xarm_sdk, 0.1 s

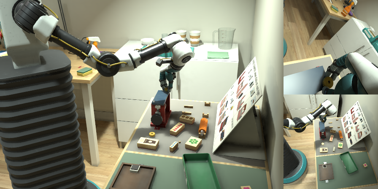R 546 -255 135, 1 0 -100, -2 100 0, 19, tips 16 29 124, 24 63 125, 6 64 125, -10 43 56, -22 42 51. Base. Camera -113 -1438 728, 37 83 -42, 90 -42 -4
arm.set_servo_cartesian([546.1, -255.5, 134.9, 180.0, 0.4, -178.8])
arm.set_gripper_position(173)
arm.move_thumb(15.6, 28.9, 123.8)
arm.move_index(24.4, 62.8, 125.1)
arm.move_middle(6.1, 64.0, 124.9)
arm.move_ring(-10.2, 43.2, 56.2)
arm.move_little(-21.7, 41.8, 51.2)
base.move(0.0, 0.0, 0.0)

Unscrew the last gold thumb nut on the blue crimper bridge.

arm.set_servo_cartesian([547.1, -254.5, 134.9, 180.0, -0.2, -193.3])
arm.set_gripper_position(201)
arm.move_thumb(15.6, 26.9, 123.8)
arm.move_index(24.4, 65.8, 125.1)
arm.move_middle(6.1, 67.0, 124.9)
arm.move_ring(-10.1, 43.4, 55.7)
arm.move_little(-21.8, 41.7, 51.6)
base.move(0.1, 0.1, 0.0)
